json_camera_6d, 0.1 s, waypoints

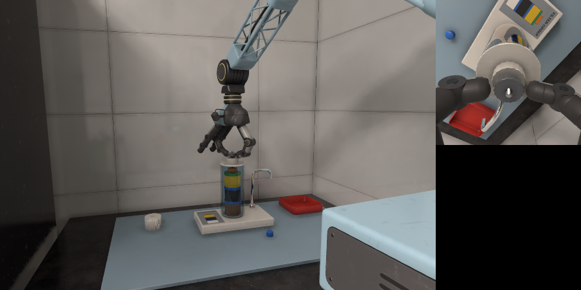R 50 38 971, 1 99 14, -74 -9 67, 37, tips 0 -31 158, 30 125 157, 0 29 160, -30 122 159. Camera 415, -1 -99 -13
{"arm": {"position": [0.050, 0.038, 0.971], "rotation": [-0.674, 0.106, -0.731, -0.738, -0.087, 0.669], "gripper": 0.037, "thumb": [0.000, -0.031, 0.158], "index": [0.030, 0.125, 0.157], "middle": [0.000, 0.029, 0.160], "ring": [-0.030, 0.122, 0.159]}}

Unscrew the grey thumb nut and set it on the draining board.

{"arm": {"position": [0.050, 0.037, 0.971], "rotation": [-0.920, 0.063, -0.387, -0.392, -0.124, 0.912], "gripper": 0.036, "thumb": [0.000, -0.031, 0.158], "index": [0.030, 0.126, 0.157], "middle": [0.000, 0.029, 0.160], "ring": [-0.030, 0.126, 0.156]}}
